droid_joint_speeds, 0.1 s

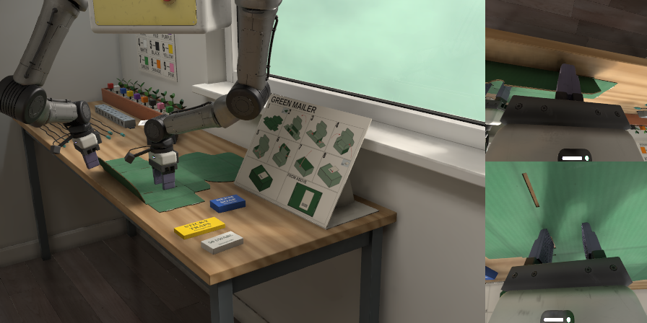R joints 19 -7 -88 66 19 -74 120, 211 141 795, 0 0 -100, 62 79 0, 50. L joints -32 17 14 103 32 -68 -50, 207 391 837, 16 -12 -98, 62 79 0, 0. Torso joints 577. Base. Camera -1323 -676 1421, 89 32 -31, 33 -94 -3

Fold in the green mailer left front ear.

[-0.01, 0.00, 0.00, 0.00, 0.00, 0.00, 0.00, 0.47, 0.31, 0.20, 0.06, -0.71, 0.82, 0.48, -0.65, 1.00, 0.001, 0.000, 0.000, 0.00]
